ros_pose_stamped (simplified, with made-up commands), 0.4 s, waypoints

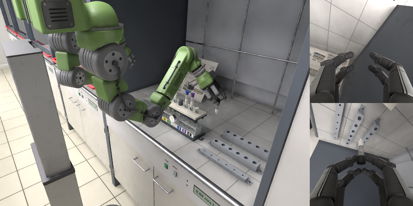R 585 -277 266, 38 -55 -74, 83 55 1, 12, tips 18 -14 147, 18 14 146, -18 8 145, -18 -8 145. L 510 444 270, 36 21 -91, -50 86 0, 36, tips 19 26 147, 18 -26 147, -18 -26 147, -18 26 147. Base. Camera -160 -802 695, 52 72 -46, 81 -59 -1
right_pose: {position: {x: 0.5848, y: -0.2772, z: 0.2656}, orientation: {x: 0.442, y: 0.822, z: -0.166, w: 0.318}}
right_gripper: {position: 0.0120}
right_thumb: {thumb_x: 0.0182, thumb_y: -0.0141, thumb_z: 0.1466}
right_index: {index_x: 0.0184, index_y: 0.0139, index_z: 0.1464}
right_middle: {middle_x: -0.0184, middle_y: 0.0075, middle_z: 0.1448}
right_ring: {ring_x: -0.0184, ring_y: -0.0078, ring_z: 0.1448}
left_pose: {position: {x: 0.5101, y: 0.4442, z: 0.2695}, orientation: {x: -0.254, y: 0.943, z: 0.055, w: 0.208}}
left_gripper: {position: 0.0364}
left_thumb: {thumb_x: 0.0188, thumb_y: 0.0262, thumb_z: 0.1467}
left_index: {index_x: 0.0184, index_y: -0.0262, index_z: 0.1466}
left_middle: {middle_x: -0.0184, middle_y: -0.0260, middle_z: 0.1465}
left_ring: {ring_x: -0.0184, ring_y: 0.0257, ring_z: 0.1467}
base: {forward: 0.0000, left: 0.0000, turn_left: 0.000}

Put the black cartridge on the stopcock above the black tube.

right_pose: {position: {x: 0.5773, y: -0.1855, z: 0.2821}, orientation: {x: 0.442, y: 0.823, z: -0.167, w: 0.315}}
right_gripper: {position: 0.0000}
right_thumb: {thumb_x: 0.0182, thumb_y: -0.0091, thumb_z: 0.1450}
right_index: {index_x: 0.0184, index_y: 0.0071, index_z: 0.1442}
right_middle: {middle_x: -0.0184, middle_y: 0.0070, middle_z: 0.1446}
right_ring: {ring_x: -0.0184, ring_y: -0.0072, ring_z: 0.1445}
left_pose: {position: {x: 0.5102, y: 0.4444, z: 0.2694}, orientation: {x: -0.254, y: 0.943, z: 0.055, w: 0.208}}
left_gripper: {position: 0.0365}
left_middle: {middle_x: -0.0184, middle_y: -0.0256, middle_z: 0.1465}
left_ring: {ring_x: -0.0184, ring_y: 0.0256, ring_z: 0.1468}
